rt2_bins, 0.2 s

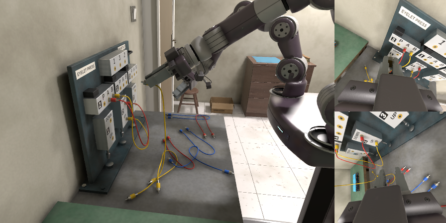R 532 -233 211, 64 50 -59, -1 -76 -65, 26. L 575 125 388, 84 14 -53, 27 -94 18, 12. Base. Camera 430 777 592, 13 -90 -42, -99 -14 0

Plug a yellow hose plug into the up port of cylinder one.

0 128 128 128 128 128 128 184 122 124 170 125 117 125 254 128 128 128
